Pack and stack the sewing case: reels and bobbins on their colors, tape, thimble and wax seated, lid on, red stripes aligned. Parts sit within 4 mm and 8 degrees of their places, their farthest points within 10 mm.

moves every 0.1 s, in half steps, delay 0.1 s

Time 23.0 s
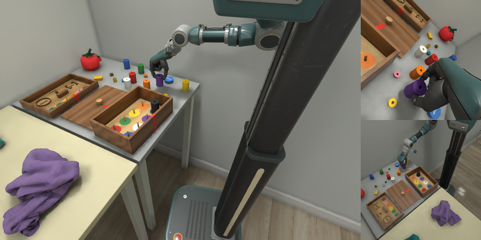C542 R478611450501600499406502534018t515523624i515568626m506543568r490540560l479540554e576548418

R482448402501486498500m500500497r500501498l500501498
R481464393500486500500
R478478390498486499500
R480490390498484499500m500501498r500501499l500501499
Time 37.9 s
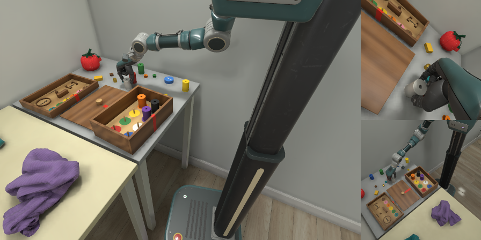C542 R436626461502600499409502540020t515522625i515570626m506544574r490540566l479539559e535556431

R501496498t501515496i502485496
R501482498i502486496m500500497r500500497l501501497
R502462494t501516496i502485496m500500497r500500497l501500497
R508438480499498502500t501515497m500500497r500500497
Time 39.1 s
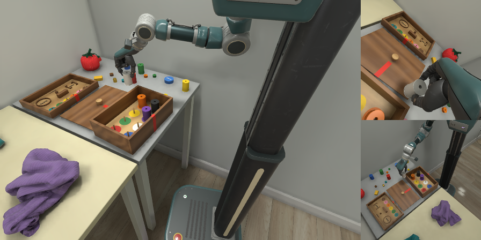C542 R446601431501600500406501533018t515523624i515568625m507544564r491541557l479540552e550557425

R535486393498492499500m500501499r499501499l500501499
R535494393500492500500
R535502393500492500500
R535512393501492498500r500502499l500501499
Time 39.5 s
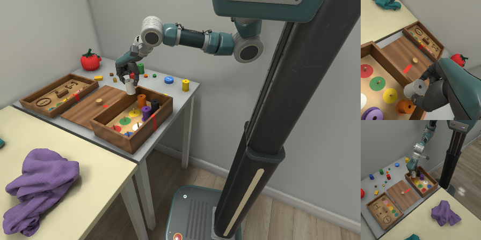C542 R453599409501600499404501527018t515523624i515568625m507545563r490541556l478541551e557559415

R534524397501492498500
R530540404500492500500e527496459
R524554419498492499500e518492492
R517558449e508494507
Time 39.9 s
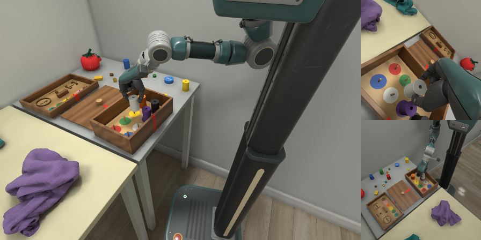C542 R460605389502600500402502521018t515523624i515568625m507545563r490543556l478542551e564559403

R507550477e503498503
R503532493e503500499
Re502500501
hold
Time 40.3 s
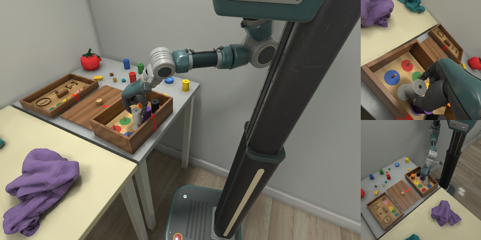C542 R462614384502600499402502520018t515523624i515568625m507545563r490543556l478542551e565558403

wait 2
Rt500515496
hold
R498500499
hold
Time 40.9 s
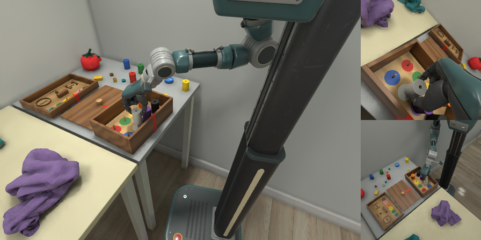C542 R462613384502600499402502520018t514524624i515568625m507545563r490543556l478542551e565558404

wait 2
R499500497
R499504497497500501500
R499506497
R500510500
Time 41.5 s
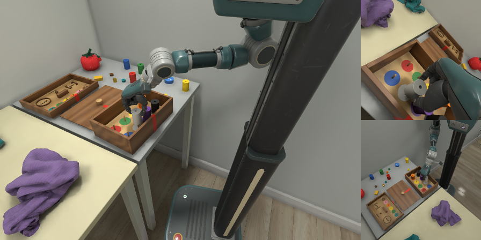C542 R462614384502600498402502520018t514524624i515568625m507545563r490543556l478542551e564558404

R500512500
R501512498
R501510498
R501510498
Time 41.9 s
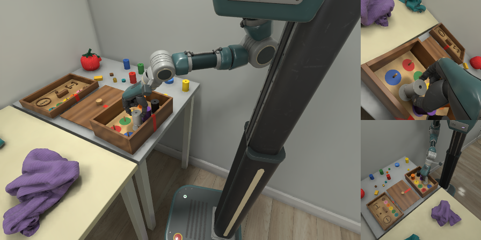C542 R462616385502600498402502520018t514524624i515568625m507545563r490543556l478542551e564558404

R501512498
R499512497
R499512497
R499512497
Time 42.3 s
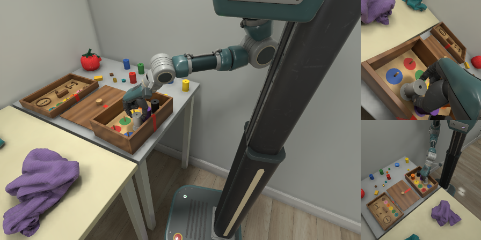C542 R462619384502600498402502520018t514524624i515568625m507545563r490543556l478542551e564559403

R501510498
hold
hold
R501502498t501514497i502487497
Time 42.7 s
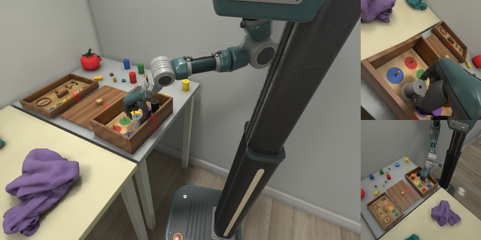C542 R462620384502600498402502520018t514524624i515568625m507545563r490543556l478542551e564559403

Rt501506499i501494499
Rt500499500i500501500
hold
R499500497t500498500i500501500
